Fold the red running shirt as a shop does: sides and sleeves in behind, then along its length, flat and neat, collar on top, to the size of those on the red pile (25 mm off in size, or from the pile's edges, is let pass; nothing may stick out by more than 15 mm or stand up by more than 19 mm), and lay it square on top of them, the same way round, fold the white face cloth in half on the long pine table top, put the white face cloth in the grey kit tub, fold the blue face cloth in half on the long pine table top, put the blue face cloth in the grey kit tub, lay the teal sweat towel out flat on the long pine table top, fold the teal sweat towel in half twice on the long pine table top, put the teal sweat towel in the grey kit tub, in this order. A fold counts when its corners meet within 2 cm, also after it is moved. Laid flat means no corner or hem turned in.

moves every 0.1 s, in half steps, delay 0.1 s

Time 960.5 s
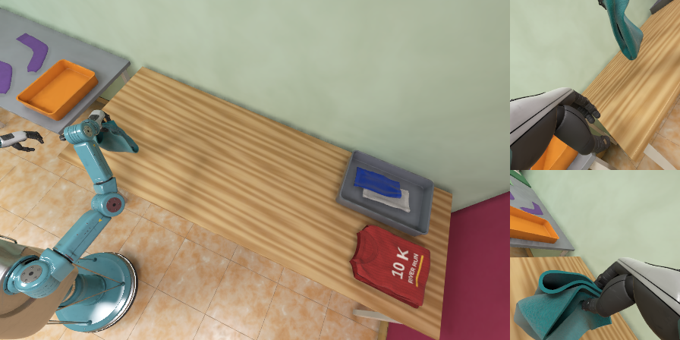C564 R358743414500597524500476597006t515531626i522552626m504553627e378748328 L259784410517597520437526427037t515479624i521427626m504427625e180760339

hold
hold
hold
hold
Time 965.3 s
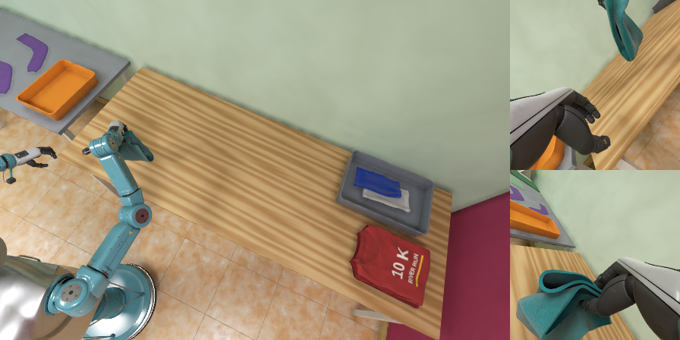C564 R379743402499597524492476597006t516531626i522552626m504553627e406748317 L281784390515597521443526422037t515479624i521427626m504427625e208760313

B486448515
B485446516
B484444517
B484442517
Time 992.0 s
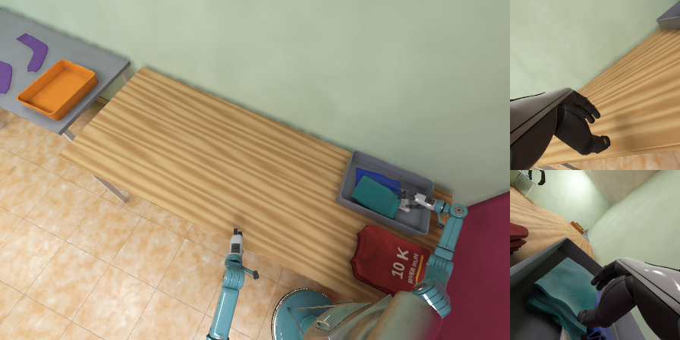C564 R720801359466591525427458554052t515513624i521581625m504580625e724779276 L506784300500597526501526403037t515479624i521427626m504427625e493760195

R494470487495508496500
R493468485495508496500
R490468483495508496500
R489468481495508496500
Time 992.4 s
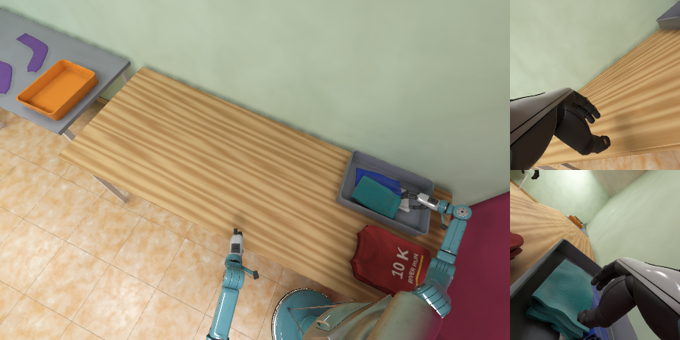C564 R720793356472593523429464560052t515513624i521581625m504580625e725780272 L505784300500597526501526403037t515479624i521427626m504427625e493760195

R488468479497506495500
R489470481497506495500
R491476485495506496500e510496485
R494484490
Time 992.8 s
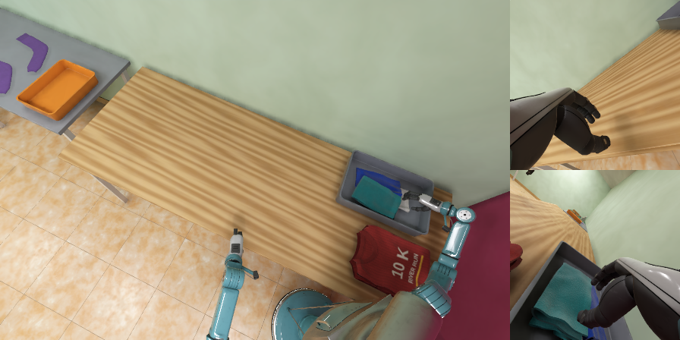C564 R717787352477595522431468565052t515513624i521581625m504580625e727781269 L505784300500597526501526403037t515479624i521427626m504427625e493760195

R497490495
R499496498500500500500
R499498498
hold
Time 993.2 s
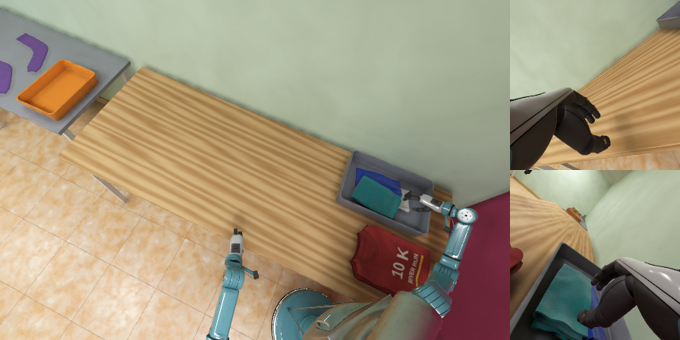C564 R717785351478595521431469566052t515513624i521581625m504580625e728780267 L506784300500597526501526403037t515479624i521427626m504427625e493760195

R500500500
hold
R500500500
R498498497500502500500
R498496492500504500500
R496494486499506498500
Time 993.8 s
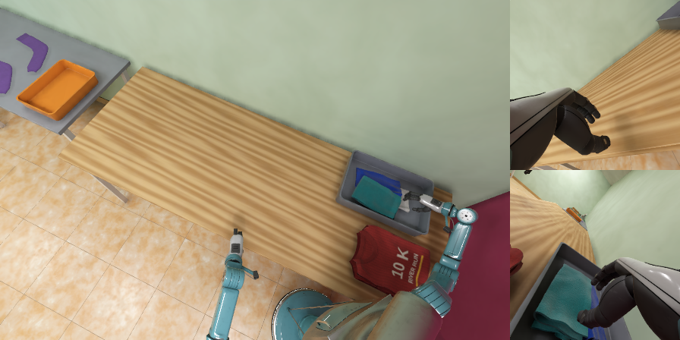C564 R717785350478595521432469566052t515513624i521581625m504580625e728780267 L506784300500597526501526403037t515479624i521427626m504427625e493760195

R496492481499508498500
R494492478499508498500
R494492478499508498500
R494492478497508499500
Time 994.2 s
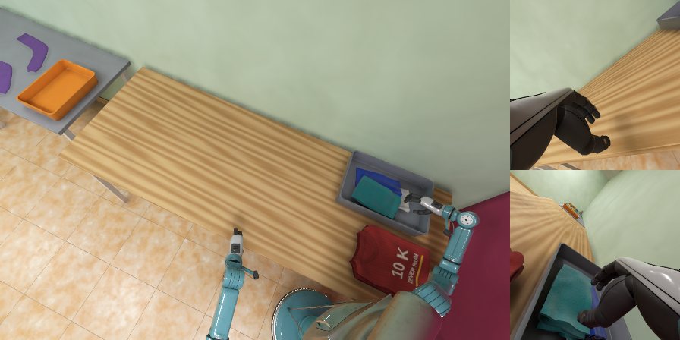C564 R716783347480595522435470570052t515513624i521581625m504580625e727782264 L505784300500597526501526403037t515479624i521427626m504427625e493760195

R494492478497510499500
R493490476497508499500
R494490478500508500500
R495492480500508500500
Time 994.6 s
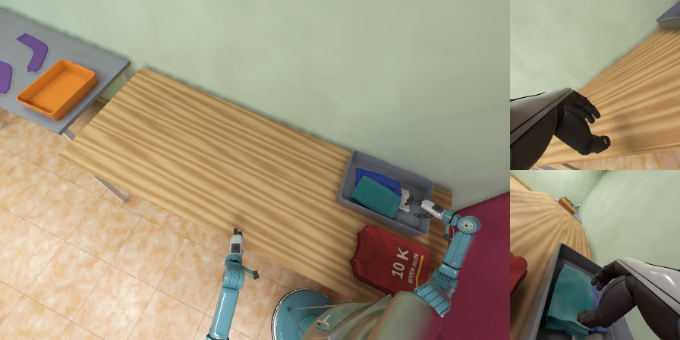C564 R715782343482596522439472574052t515513624i521581625m504580625e727784260 L506784300500597526501526403037t515479624i521427626m504427625e493760195

R495494484499506498500
R495496489497504499500
hold
hold
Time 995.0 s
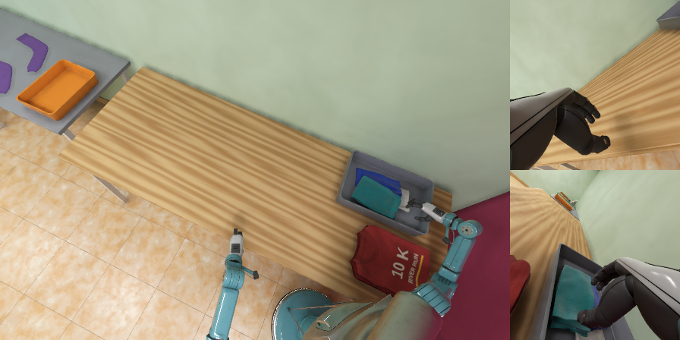C564 R714780339484596522443472577052t515513624i521581625m504580625e726785257 L505784300500597526501526403037t515479624i521427626m504427625e493760195

hold
R502502503
R504504507500498500500
R508510516500496500500
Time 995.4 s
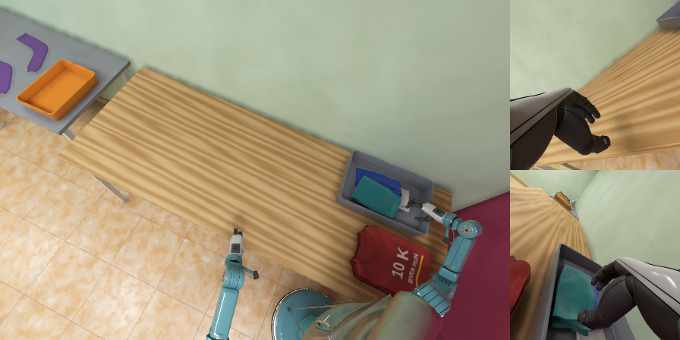C564 R714780339484596522443473578052t515513624i521581625m504580625e726785257 L505784300500597526501526403037t515479624i521427626m504427625e493760195

R510514524499494498500
R515520533499492498500
R518524541499492498500
R523530549499490498500
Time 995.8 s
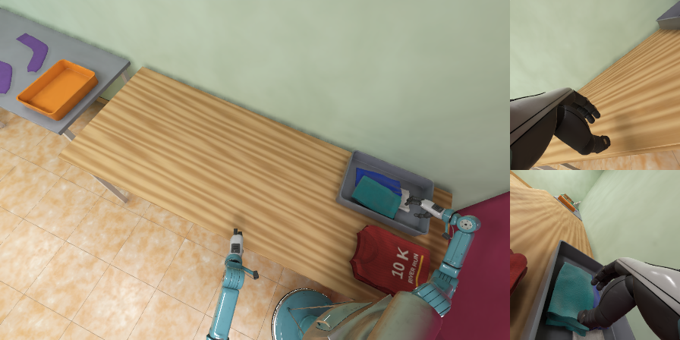C564 R716784344483596520439474575052t515513624i521581625m504580625e727783261 L505784300500597526501526403037t515479624i521427626m504427625e493760195

R523534554499488498500
R524534551498486497500
R522532548498486497500
R520532544498486497500
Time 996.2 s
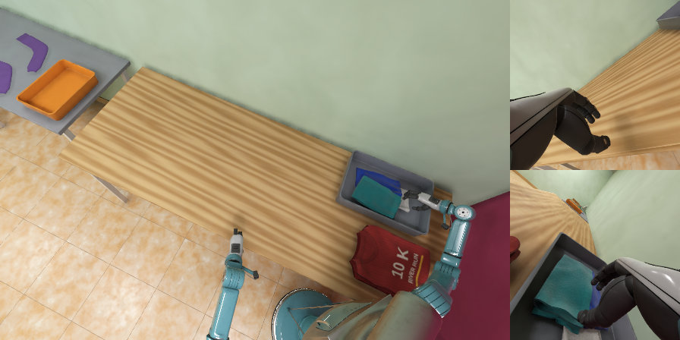C564 R720790354483597517433475570052t515513624i521581625m504580625e729778269 L506784300500597526501526403037t515479624i521427626m504427625e493760195

R517532539499486498500
R513532532501488497500
R511530526500488496500
R509530518498488497500
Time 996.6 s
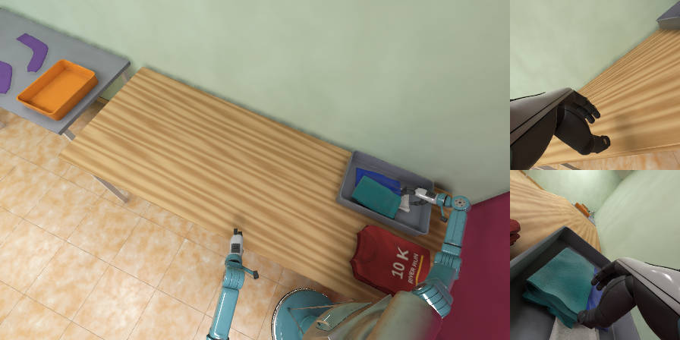C564 R724798362483597514425477562052t515513624i521581625m504580625e729771278 L506784300500597526501526403037t515479624i521427626m504427625e493760195

R505528511499488498500
R500528504
R499528503
R501528502
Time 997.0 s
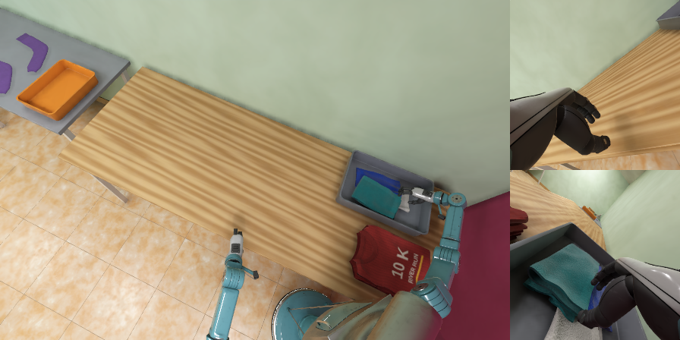C564 R725804364483598513421479557052t515513624i521581625m504580625e727768283 L506784300500597526501526403037t515479624i521427626m504427625e493760195

R501526502
R499524503
R498524501
R500520500
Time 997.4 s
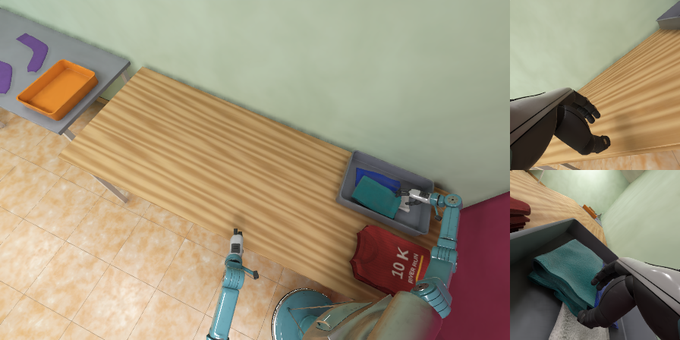C564 R725809365483598513421479557052t515513624i521581625m504580625e726770284 L506784300500597526501526403037t515479624i521427626m504427625e493760195

R500518500
R500514500
R500510500
R500506500
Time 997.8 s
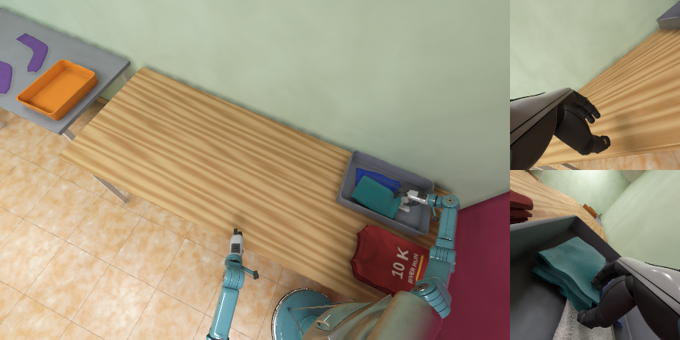C564 R725812365483598513421479557052t515513624i521581625m504580625e725771284 L506784300500597526501526403037t515479624i521427626m504427625e493760195

R500504500
hold
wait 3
R502500499
R505500497
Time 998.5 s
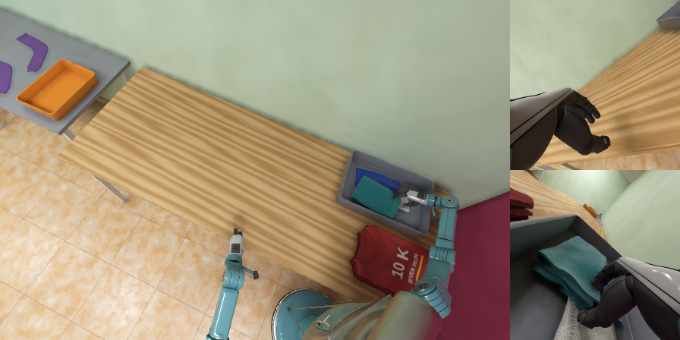C564 R725813365483598513421479557052t515513624i521581625m504580625e724771284 L505784300500597526501526403037t515479624i521427626m504427625e493760195

R507500496
R507500496
R504500495
R504500495
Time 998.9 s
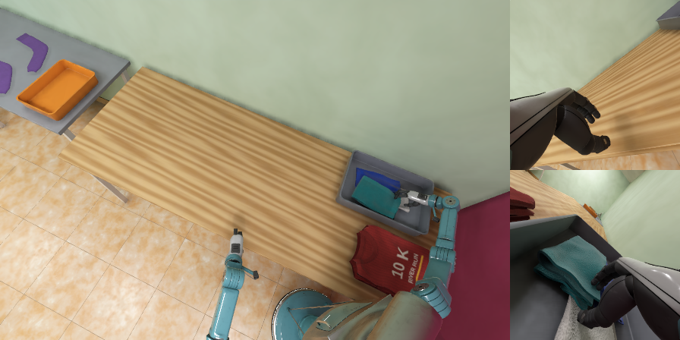C564 R726813364483598513421479557052t515513624i521581625m504580625e725771284 L506784300500597526501526403037t515479624i521427626m504427625e493760195

R504500495
R505500497
R503500498
hold
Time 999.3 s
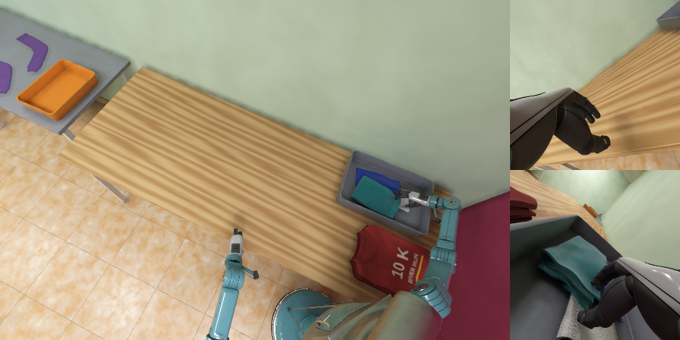C564 R727813363483598513421479557052t515513624i521581625m504580625e725771283 L506784300500597526501526403037t515479624i521427626m504427625e493760195

hold
R500502500
R500504500
hold
R501502497
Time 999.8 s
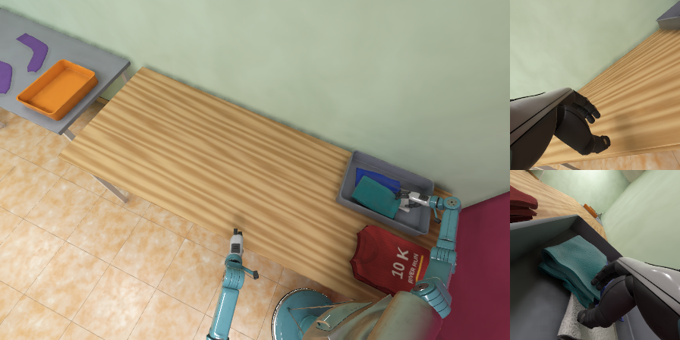C564 R727814363483598513421479557052t515513624i521581625m504580625e725771283 L505784300500597526501526403037t515479624i521427626m504427625e493760195

R502500496
R502500496
R502500496
R504500495
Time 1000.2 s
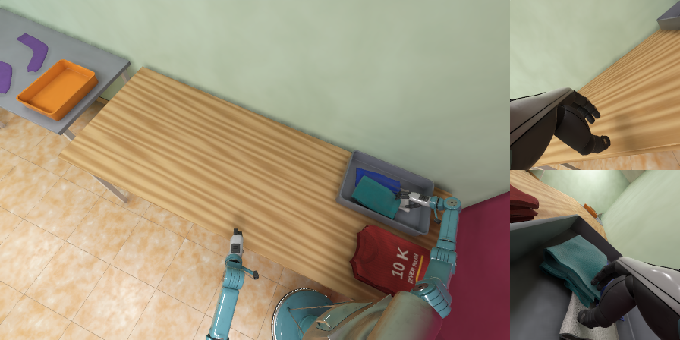C564 R728814363483598513421479557052t515513624i521581625m504580625e726771283 L506784300500597526501526403037t515479624i521427626m504427625e493760195

R504500495
R504500495
hold
hold
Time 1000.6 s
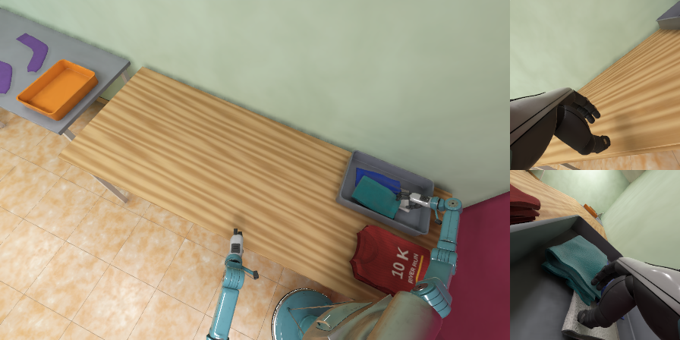C564 R728814362483598513421479557052t515513624i521581625m504580625e726771282 L506784300500597526501526403037t515479624i521427626m504427625e493760195

hold
R500500500499500498500
R500498500496500498500
R499496498494500494500
R499496498494500490500
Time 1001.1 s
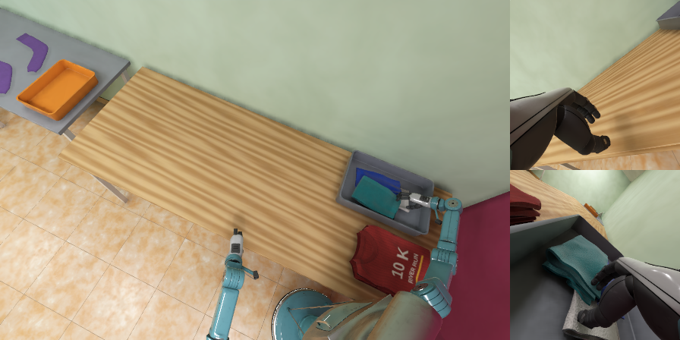C564 R728814361484598511421480558052t515513624i521581625m504580625e726771282 L506784300500597526501526403037t515479624i521427626m504427625e493760195

R499498498494500490500
R501498497495500491500
R500498496
R500498496498500497500
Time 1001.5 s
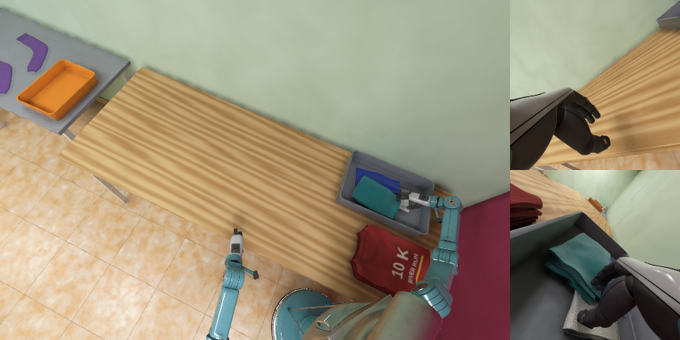C564 R729813361490599507420488558052t515513624i521581625m504580625e727770282 L505784300500597526501526403037t515479624i521427626m504427625e493760195

R499498494496500498500
R499498494
R500500496499500498500
R499500498
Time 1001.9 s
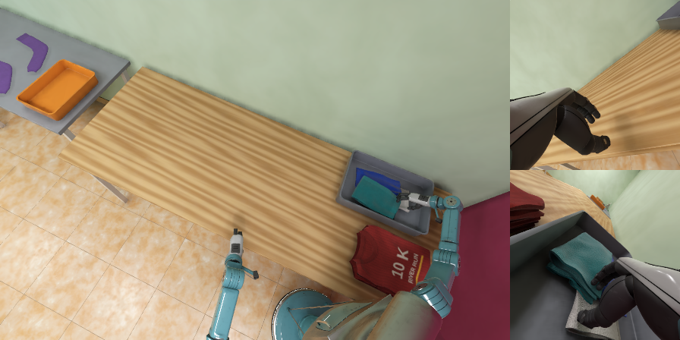C564 R728813360492600505419491558052t515513624i521581625m504580625e728770281 L505784300500597526501526403037t515479624i521427626m504427625e493760195

hold
hold
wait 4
R500498500
R500494500501500502500
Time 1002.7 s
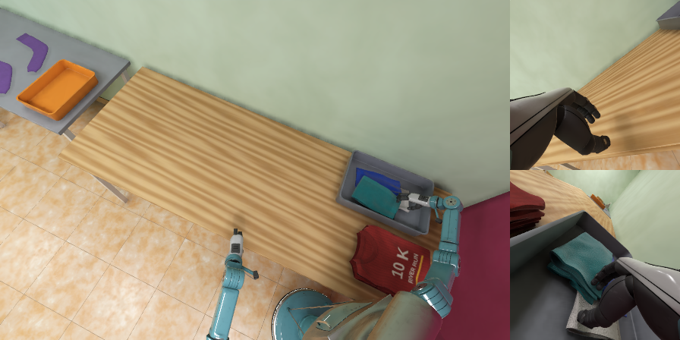C564 R728813359493600505419491559052t515513624i521581625m504580625e728771280 L505784300500597526501526403037t515479624i521427626m504427625e493760195

R502490499
R502486499501500502500
R500482500502500503500
R499480498
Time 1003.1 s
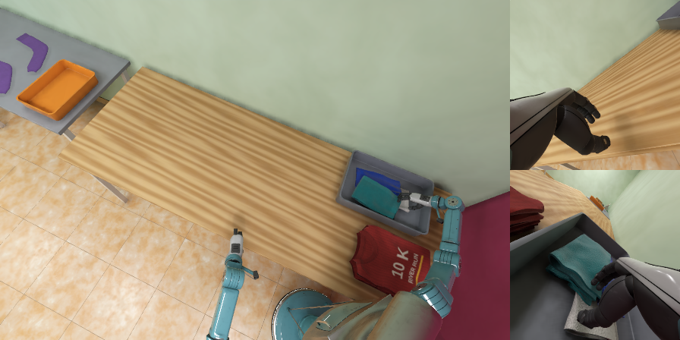C564 R728811359492599506420490559052t515513624i521581625m504580625e728770280 L506784300500597526501526403037t515479624i521427626m504427625e493760195

R499478498502502503500
R496472493503504505500
R493464488506506506500
R489458481506506506500
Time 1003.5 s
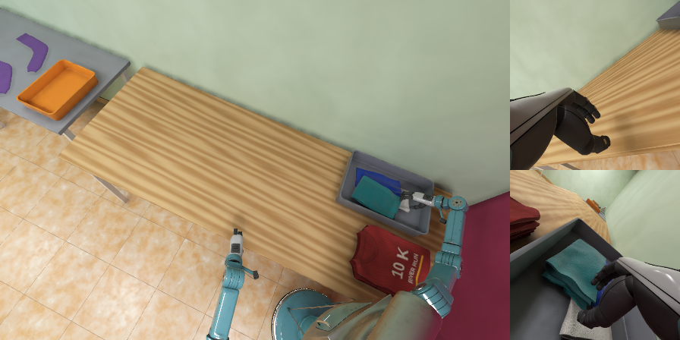C564 R728805358488599508421486560052t515513624i521581625m504580625e729770279 L505784300500597526501526403037t515479624i521427626m504427625e493760195

R487454478504506507500
R484452474505506509500
R483452473504506507500
R482456471503508505500
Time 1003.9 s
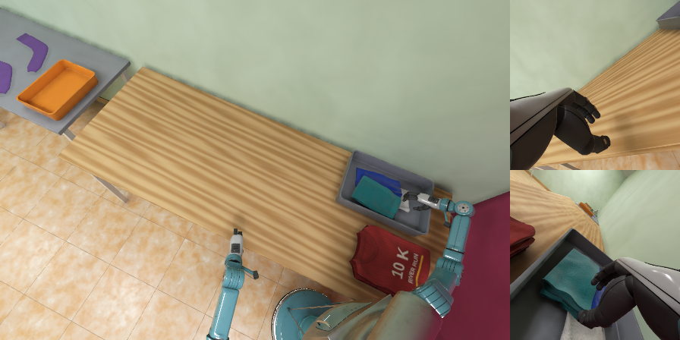C564 R725796355485598513424480562052t515513624i521581625m504580625e730774273 L505784300500597526501526403037t515479624i521427626m504427625e493760195

R483460473503510505500e503512470
R485464472502510503500
R484466470502510503500
R485470472502508503500
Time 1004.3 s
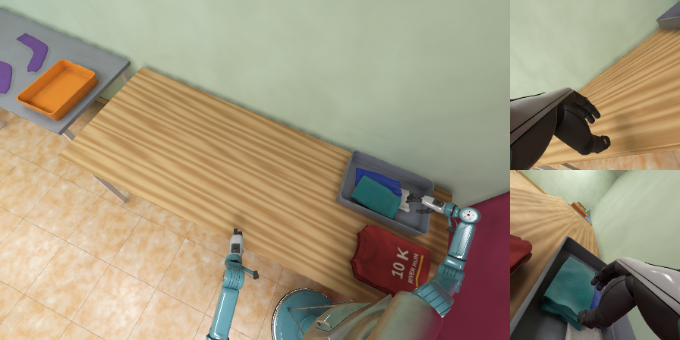C564 R721787348483597517430476567052t515513624i521581625m504580625e731776266 L506784300500597526501526403037t515479624i521427626m504427625e493759195

R487474475501508502500
R489478478501506502500
R490484483501504502500
R494490490501504502500
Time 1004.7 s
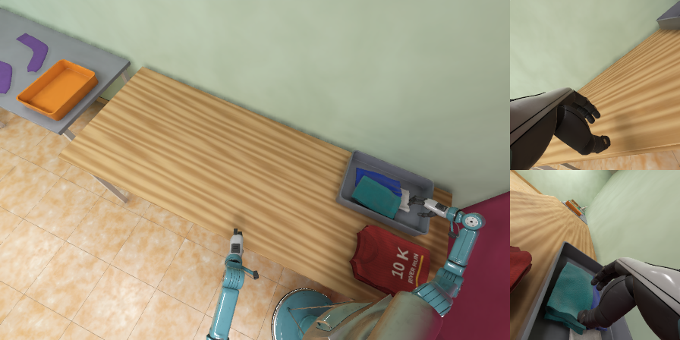C564 R719781343483597519434474571052t515513624i521581625m504580625e730779262 L505784300500597526501526403037t515479624i521427626m504427625e493759195

R496494493
hold
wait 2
R498498501t500494500i500506500m500506500 Lt500506500i500494500m500494500
R498496501t500489500i500511500m500511500 Lt500511500i500489500m500489500
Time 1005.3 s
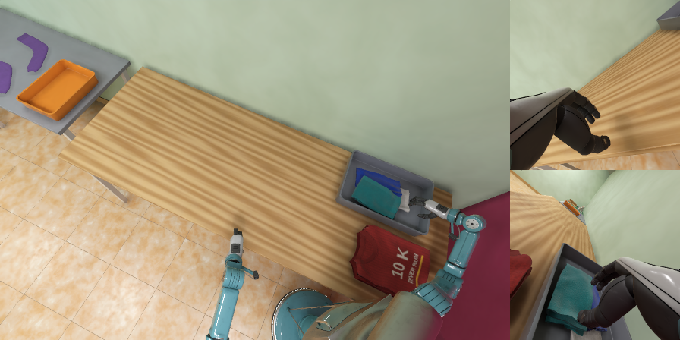C564 R718780342482597519435474572052t515513624i521581625m504580625e730780261 L506784300500597526501526403037t515479624i521427626m504427625e493759195

R495494503t500484500i500515500m500516500 Lt500516500i500485500m500484500
R493490504t500484500i500513501m500517500 Lt500517500i500483500m500483500
R490486506t500485499i500514499m500515500 Lt500518500i500483500m500483500
R485482507i500509498 Lt501515499i500484498m500483500
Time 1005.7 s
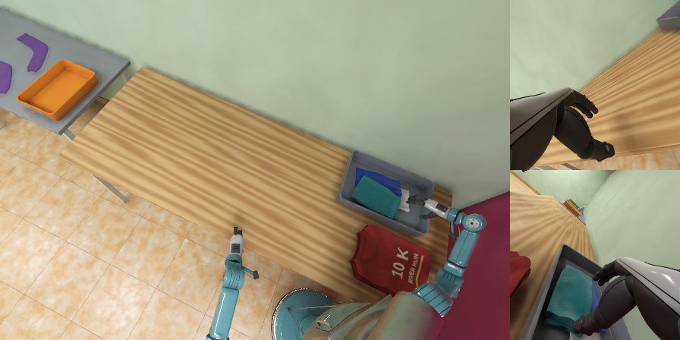C564 R717779342482597519435474572085t515497625i521597626m504597626e730779262 L506784300500597526501526403069t515495625i521411626m504411625e493759195

R482478509 Lt500512498
R477476509500502500500 Li500494499
R473472509
R468470513 Lt500501500
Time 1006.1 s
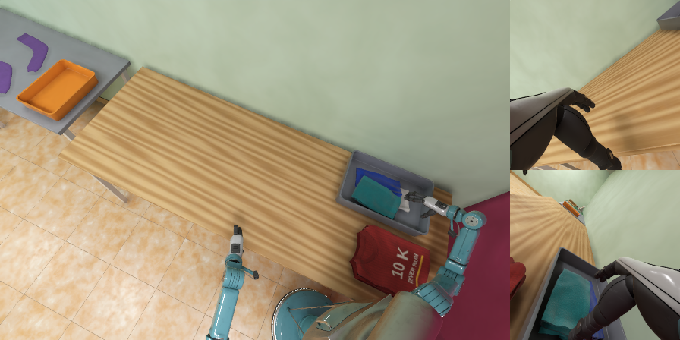C564 R713775344483597519436474572096t515488623i521603625m504606626e731777264 L506784300500597526501526403096t515511623i521395624m504394625e493759195

R463468513
R458466512501502502500
R453466512
R452468513
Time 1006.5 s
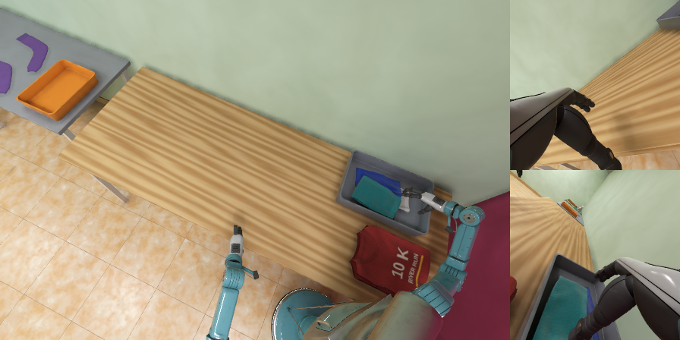C564 R706768346483596520437474573096t515488623i521603625m504606626e732774268 L506784300500597526501526403096t515512623i521394624m504394625e493759195

R452472513
R449476512501502502500
R446480512
R446484512
